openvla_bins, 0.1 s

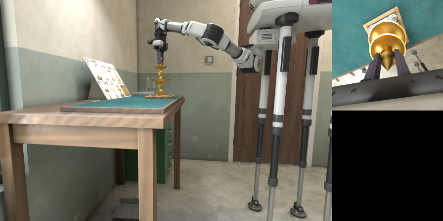R -34 -297 1196, 0 99 13, 36 -12 92, 29. Base. Camera 894, 0 -99 -12

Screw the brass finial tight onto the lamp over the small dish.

128 128 128 128 166 133 47 128 128 128
